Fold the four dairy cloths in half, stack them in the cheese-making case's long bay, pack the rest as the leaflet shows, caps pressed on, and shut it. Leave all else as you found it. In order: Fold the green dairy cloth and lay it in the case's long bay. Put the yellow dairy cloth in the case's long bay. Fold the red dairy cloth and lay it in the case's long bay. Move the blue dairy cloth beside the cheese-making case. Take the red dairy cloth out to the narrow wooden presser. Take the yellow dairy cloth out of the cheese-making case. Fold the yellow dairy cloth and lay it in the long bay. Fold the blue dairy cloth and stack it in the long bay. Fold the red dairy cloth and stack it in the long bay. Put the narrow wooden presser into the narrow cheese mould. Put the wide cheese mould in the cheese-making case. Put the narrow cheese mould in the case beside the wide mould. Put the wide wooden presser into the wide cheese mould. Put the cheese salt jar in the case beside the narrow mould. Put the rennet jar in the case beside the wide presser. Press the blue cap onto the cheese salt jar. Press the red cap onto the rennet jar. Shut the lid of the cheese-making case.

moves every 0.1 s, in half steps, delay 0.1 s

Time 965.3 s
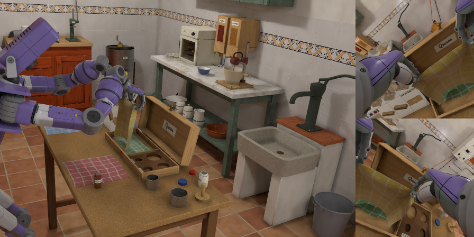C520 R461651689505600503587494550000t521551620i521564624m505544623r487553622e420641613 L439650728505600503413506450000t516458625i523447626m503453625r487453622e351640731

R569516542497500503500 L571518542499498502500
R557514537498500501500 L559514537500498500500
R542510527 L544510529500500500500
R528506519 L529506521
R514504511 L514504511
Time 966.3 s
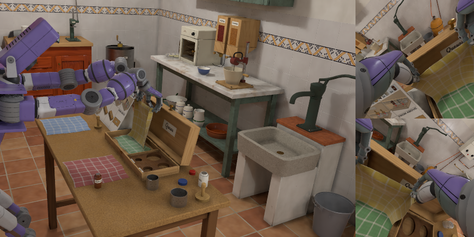C520 R479655700500600500587500550000t521551620i521564624m505544623r487553622e414627631 L457655738500600501413501450000t516458625i523447626m503453625r487453622e365628717

hold
hold
hold
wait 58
R500496500 L502496499
R501492502 L502494501
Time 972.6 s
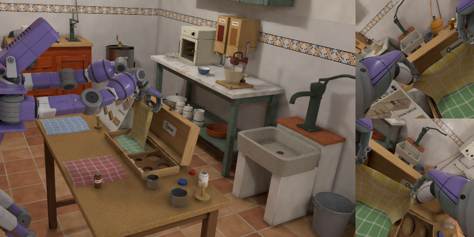C520 R479655700500600500587500550000t521551620i521564624m505544623r487553622e414627631 L457655738500600501413501450000t516458625i523447626m503453625r487453622e365628717

R502488501 L502488501
R502486501 L502486501
R504484501 L504484501
R505484503 L504486501
R502488501 L502488501
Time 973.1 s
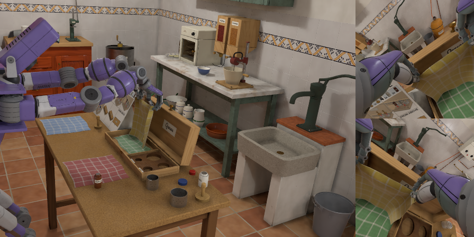C520 R480652700500600500587500550000t521551620i521564624m505544623r487553622e413624632 L458652739500600500413501450000t516458625i523447626m503453625r487453622e366625715

R501492502 L501492502
hold
hold
hold
R500500500
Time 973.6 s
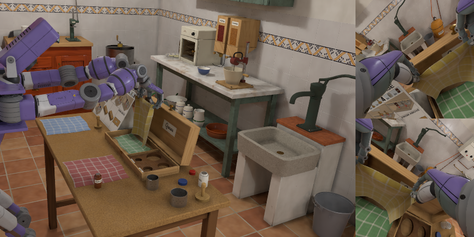C520 R480650700500600500587500550000t521551620i521564624m505544623r487553622e412622634 L458650739500600501413501450000t516458625i523447626m503453625r487453622e366623714

hold
hold
hold
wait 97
R500500500500494500500 L500502500500502500500
R499502498500486500500 L498502501500506500500
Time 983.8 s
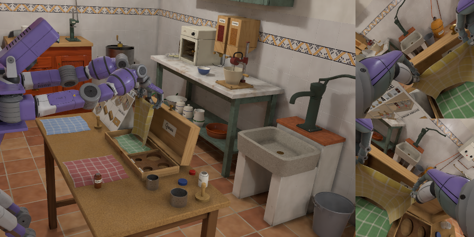C520 R480650700500600500587500550000t521551620i521564624m505544623r487553622e412622634 L458650739500600501413501450000t516458625i523447626m503453625r487453622e366623714

R499504496500474500500 L498504499500512500500
R497506497500466500500 L496504499500516500500
R496504499500462500500 L496506499500518500500
R498504499500464500500 L496506499500516500500
R498502499502472499500 L498504499500512500500
